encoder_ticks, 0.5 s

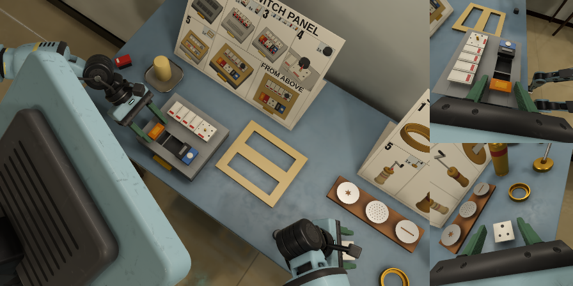R joints 87 65 -80 115 -151 95 109, 504 -449 67, 39 -59 -71, -83 -55 0, 66. L joints 100 51 -94 102 -64 45 -60, 482 121 63, -3 -72 -69, -100 3 1, 57. Torso joints 405. Base. Camera 247 -248 1082, 27 20 -94, 58 -82 -1
3034,2788,1142,3360,326,3126,3291,66,3191,2626,977,3208,1325,2557,1370,57,405,0,0,2048

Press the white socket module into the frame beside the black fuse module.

3004,2774,1131,3335,298,3101,3310,66,3191,2626,977,3208,1325,2557,1369,57,405,0,0,2048
